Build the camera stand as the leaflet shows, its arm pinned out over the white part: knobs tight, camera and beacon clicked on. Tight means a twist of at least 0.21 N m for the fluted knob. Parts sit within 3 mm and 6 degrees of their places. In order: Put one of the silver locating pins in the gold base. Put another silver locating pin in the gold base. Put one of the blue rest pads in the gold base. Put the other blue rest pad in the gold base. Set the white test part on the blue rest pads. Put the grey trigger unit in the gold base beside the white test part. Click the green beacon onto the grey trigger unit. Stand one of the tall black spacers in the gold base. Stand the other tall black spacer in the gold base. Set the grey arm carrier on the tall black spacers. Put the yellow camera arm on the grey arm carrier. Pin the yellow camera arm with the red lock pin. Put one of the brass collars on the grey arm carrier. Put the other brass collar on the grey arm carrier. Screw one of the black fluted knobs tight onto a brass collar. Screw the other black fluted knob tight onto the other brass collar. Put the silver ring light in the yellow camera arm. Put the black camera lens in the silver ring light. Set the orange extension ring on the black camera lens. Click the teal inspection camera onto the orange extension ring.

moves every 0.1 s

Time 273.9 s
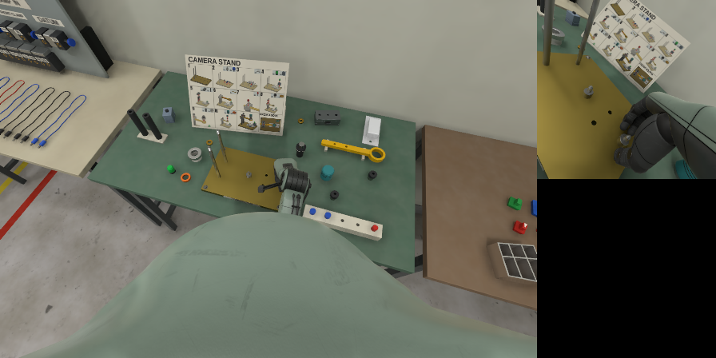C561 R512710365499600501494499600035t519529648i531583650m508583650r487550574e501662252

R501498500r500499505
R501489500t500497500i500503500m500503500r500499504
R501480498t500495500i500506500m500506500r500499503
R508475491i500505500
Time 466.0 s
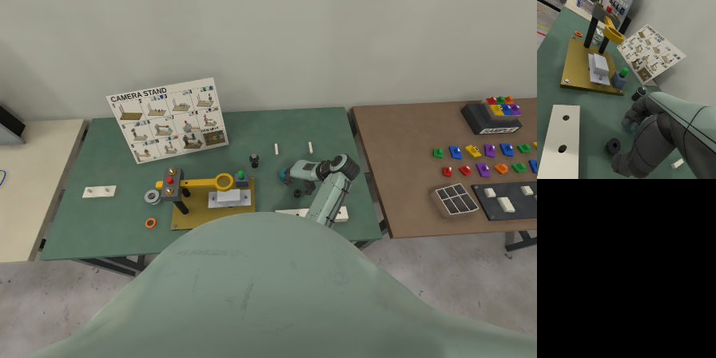C561 R530714362500600500420500559056t519519648i531594650m508594650r487548580e515658274

R500514499t500505500i500495500m500495500
R500520499501499501500i500495500m500495500
R500522500t500504500i500495500m500495500
R501518500500500500500t500503500i500495500m500495500
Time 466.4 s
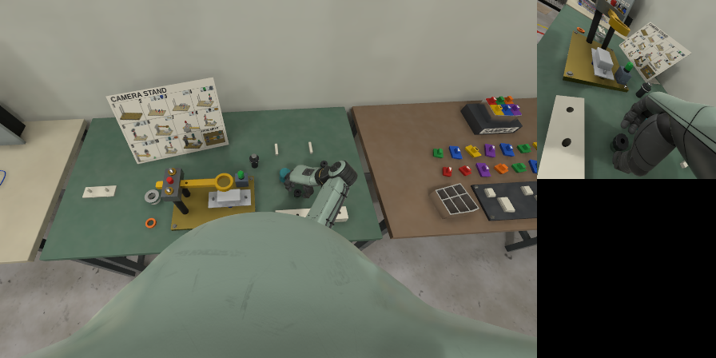C561 R530723362499600500419499559044t519524648i531587650m508587650r487548580e515658274

R500512500t500503500i500495500m500495500
R500506499t500503500i500495500m500495500
Rt500504500i500495500m500495500
Rt500504500i500495500m500495500
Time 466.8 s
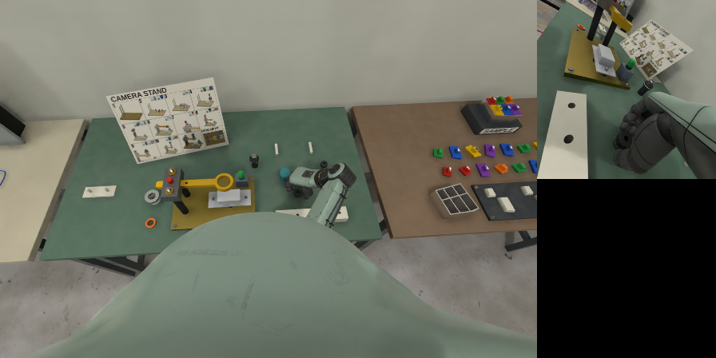C561 R531725362500600500419499559034t520528649i531581650m508581650r487548580e515657274

Rt500504500i500495500m500495500
Rt500504500i500495500m500495500
Rt500504500i500495500m500495500
Rt500499500i500495500m500498500
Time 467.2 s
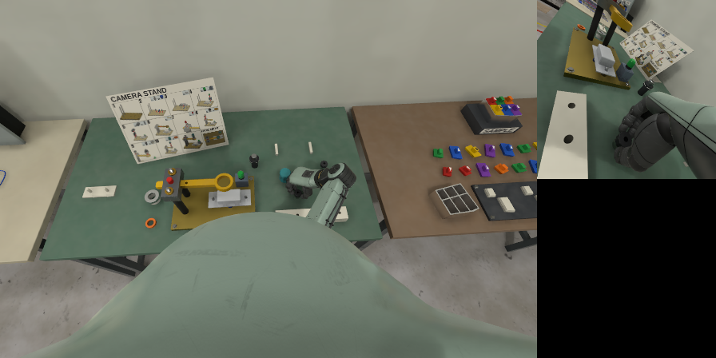C561 R530725362500600500419499559026t520531649i531576650m508576650r487548580e515658274

Rt500503499i500499499m500499499
Rt501510498i499497499m500497498r500500497
Rt501517496i499495498m500494497r500500496
Ri499493498
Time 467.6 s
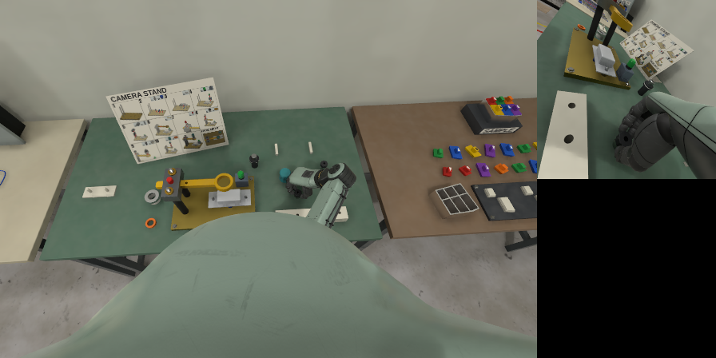C561 R530725362500600500419500559023t520533648i531575650m508575649r487548577e515658274

Ri499492498m499492498r500500496
hold
Rr500500497
R499499500t502515497m500493497r500501497
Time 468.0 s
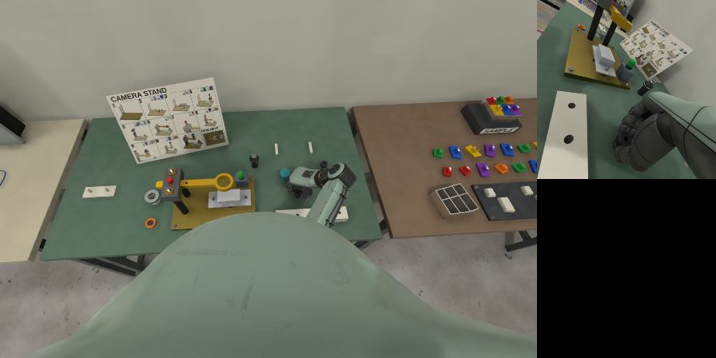C561 R530725362500600500419499559023t519533648i531575650m507575650r487549573e515658274

R497491501
R492483502r500501497
R479477504500501500500
R466474505500502500500r500501497
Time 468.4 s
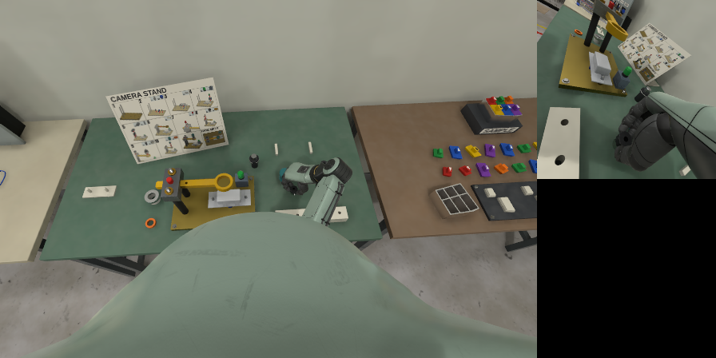C561 R524717363500600500420500560023t520533649i531575650m508575650r486550569e513658272

R458473507500502500500
R456474508
R456474508500501500500t501515496r500501499
R456475508
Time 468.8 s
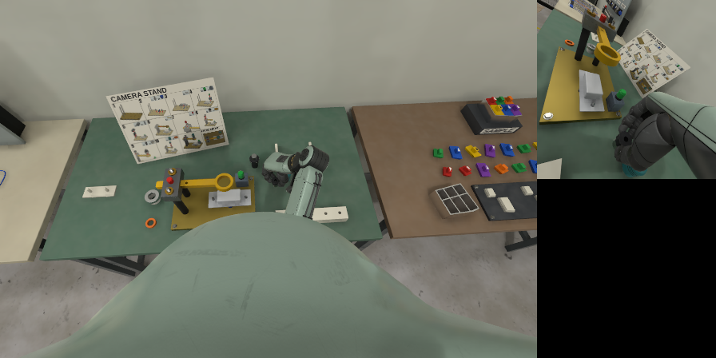C561 R504705366501600500421501561023t520533649i531575650m508575650r486551567e507660270

R455475508500501501500
R456475507
R455474507
R455474507
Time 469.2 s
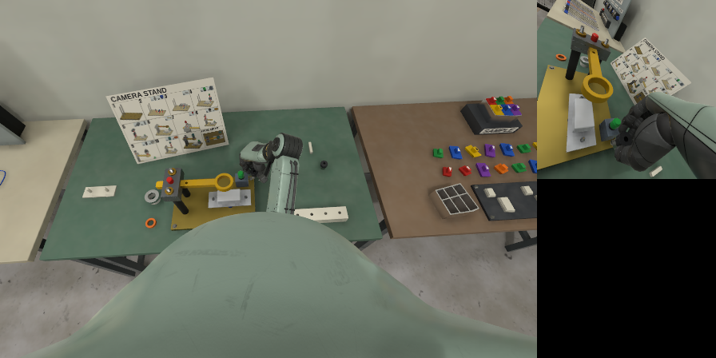C561 R484694370501600500422501562023t520533649i531575650m508575650r486551567e503659272

R455475507
R456475506
R455475504
R455476502500499501500
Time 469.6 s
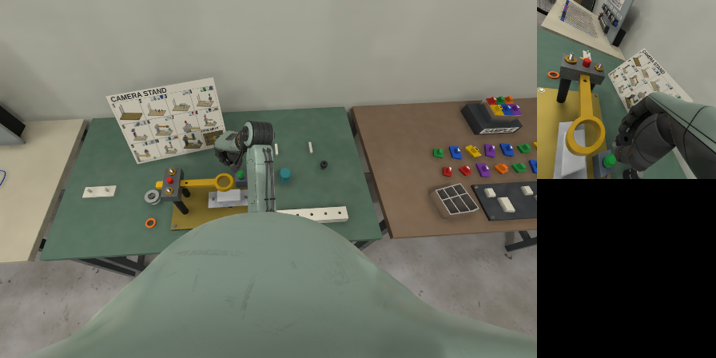C561 R464683372501600500421501562023t520533649i531575650m508575650r486551567e498658277

R454477500500498501500
R453477498
R453479495
R453481492500499501500
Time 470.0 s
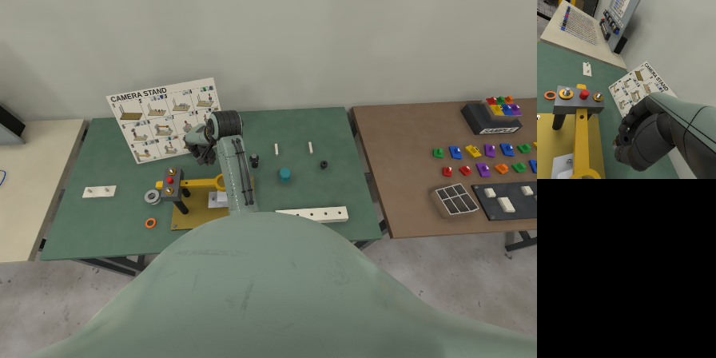C561 R444674370501600500420500561023t520533649i531575650m508575650r486551567e491656282

R453482490
R453483488500499500500
R454487486
R458490486
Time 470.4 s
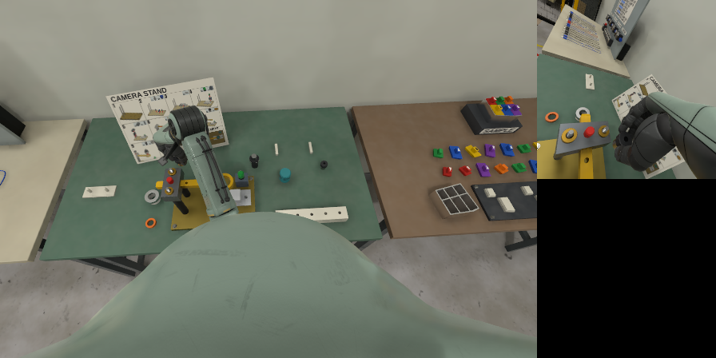C561 R423667365501600500420501560023t520533649i531575650m508575650r486551567e483654284

R469496488
R480500492
R491501496
hold
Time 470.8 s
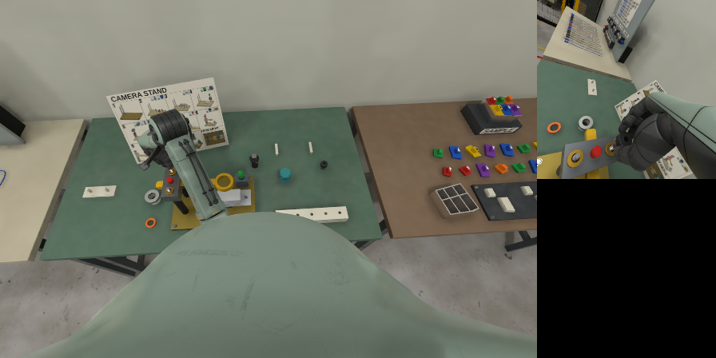C561 R415667362501600500420501560023t520533649i531575650m508575650r486551567e479653284

hold
hold
hold
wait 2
R500501500
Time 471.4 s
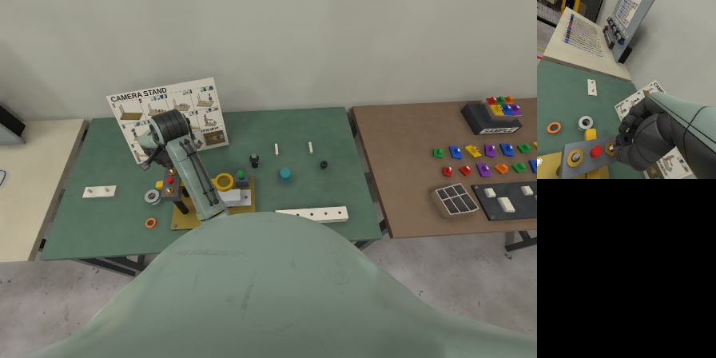C561 R415667362500600500420500560023t520533649i531575650m508575650r486551567e479653283

R500503500500500501500
R500505500
R501505500500500501500
R501505500500500502500
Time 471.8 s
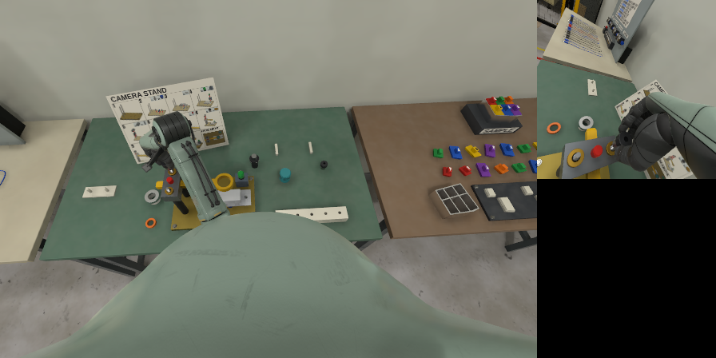C561 R415669362499600500420499560023t520533649i531575650m508575650r486551567e480654283

R501506500
R500506500
R500506500
R500506500
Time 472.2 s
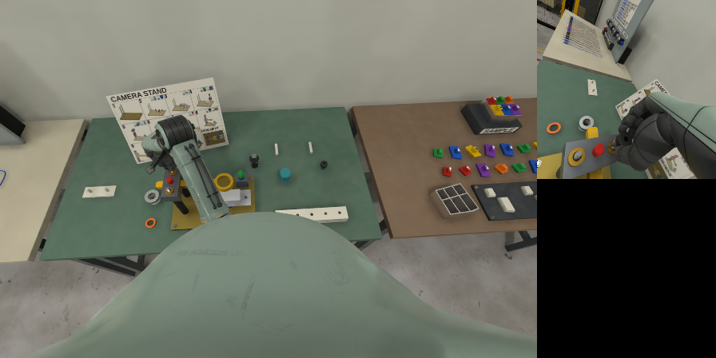C561 R415672362498600500420498560023t520533649i531575650m508575650r486551567e481655281

R500505500
R500503500
R500501500
hold
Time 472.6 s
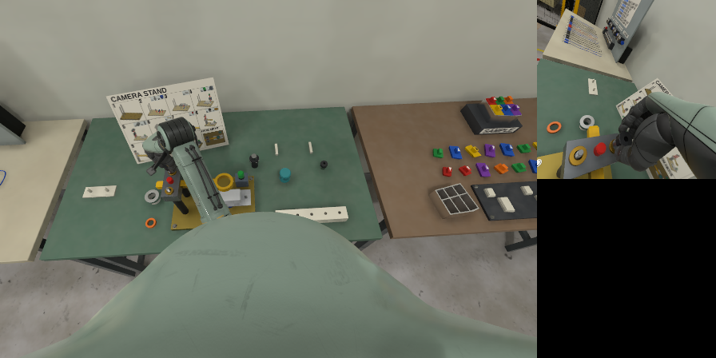C561 R415673362498600500420498560023t520533649i531575650m508575650r486551567e481655281

hold
R500501500500509500500
R500501500500518500500
R500501500500524500500
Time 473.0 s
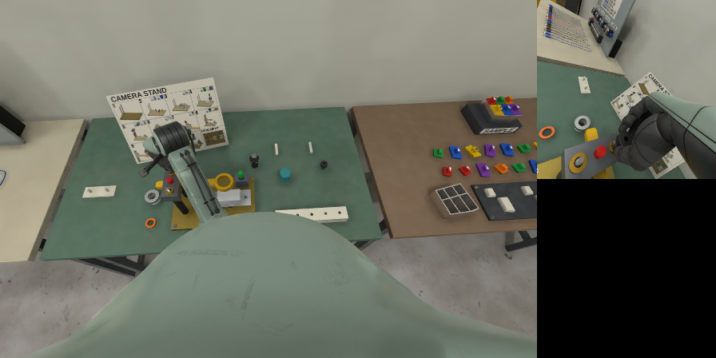C561 R415673362498600500432499573023t519533649i531575650m508575650r486551567e481656279

R500501500500529500500
R500501500500530500500
R500501500500529500500
R500501500500527500500
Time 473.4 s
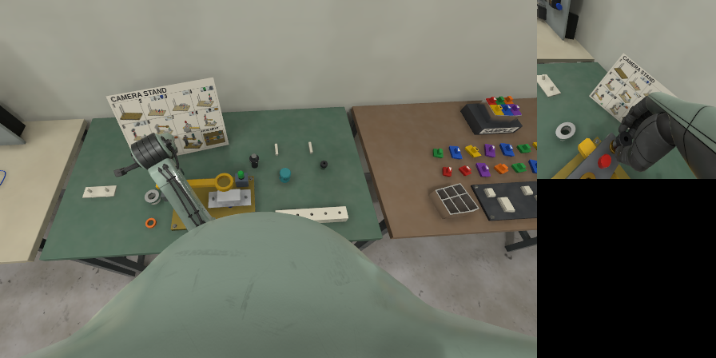C561 R416673362497600500470499595023t519533648i531575650m508575650r486551567e478656275

R500501500500522499500
R500501500500512499500
Rt503514496i498492497
hold
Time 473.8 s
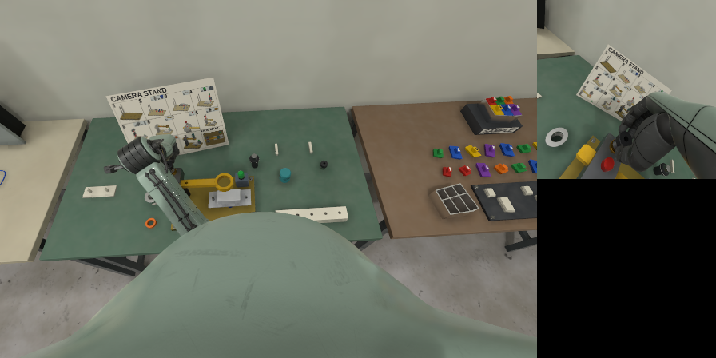C561 R416673362498600501485499599023t519533648i531575650m508575650r486551567e476656274

R501501500500500500500
hold
Rt502511497i499494498m500495498
Rt500504499i500498499m500498499
R501500498t500499500i500501500m500501500
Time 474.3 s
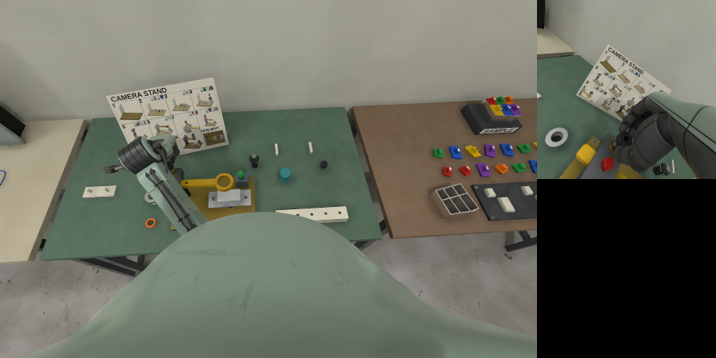C561 R416673362498600501485499599023t520533648i531575650m508575649r486551567e476656274

R504500495
R508501493
R513500494499498499500
R518500497499496498500t500501500i499494499m500497499
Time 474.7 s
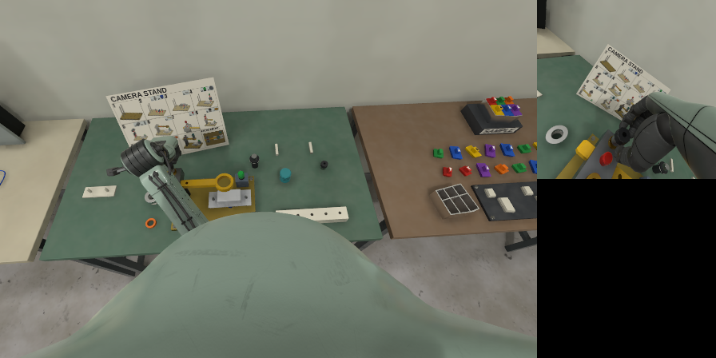C561 R419673360498600501484499599029t520532648i532584651m508577650r486551567e478657272

R517501504499495498500t500502500i498489498
R511501510499495499500i497486497
R500499513499495500500i498488497
R489499512500495500500i499496499m500501500r500499501
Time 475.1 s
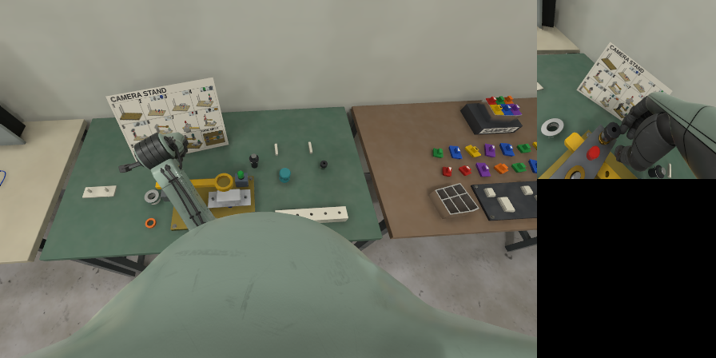C561 R422673364499600500477500597020t520534648i530572649m508575649r486551567e478656275

R480500507500496500500i501504501m500503501r500498506
R475500500500496500500i501506501r500499507
R474499493501495500500i501505501r500499507
R473500488501495501500t510506501r500499504
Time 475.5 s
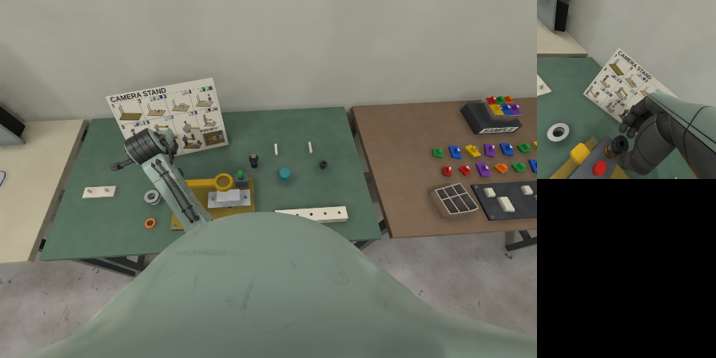C561 R413673364501600500470501595034t509524648i531577649m508578650r486550574e474655278

R477500486501496501500t514512500
R487501485500496500500t509513499
R503501486500495500500t501503499r500500502
R515499490500495501500t498499500i500501500r500500503
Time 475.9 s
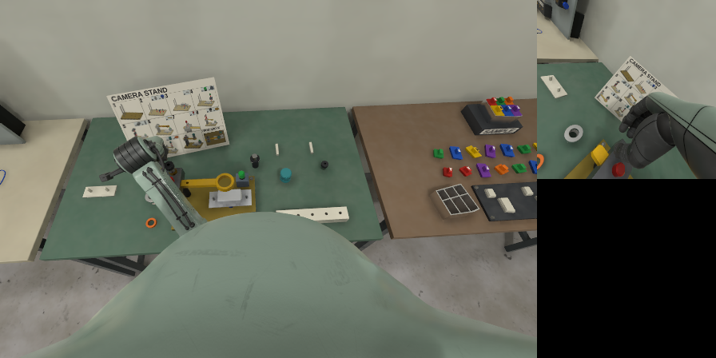C561 R410673358501600500463500593022t523537648i531577650m508578650r487549577e476656274

R523499496499496501500t497497500
R527500503499496500500m500497499
R528502510499496499500m499489496
R527502514499496499500m498484495
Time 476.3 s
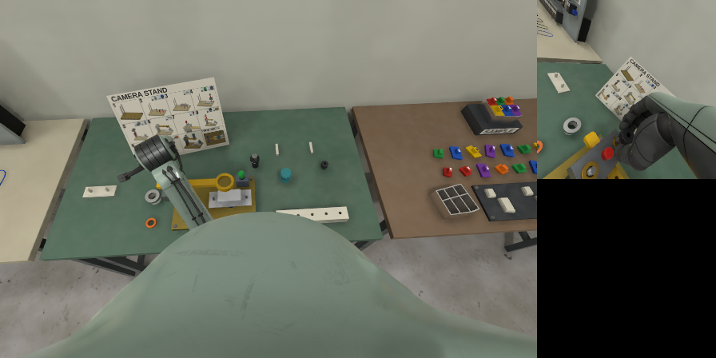C561 R418673359499600500456499590032t520534648i532585651m509586652r487549579e481657273

R521502515500497499500i498492499m499486495
R511501515500496500500i497489498m499497499
R496500513500496500500i498491498m500502501
R484501509500496499500i500498500m500504502
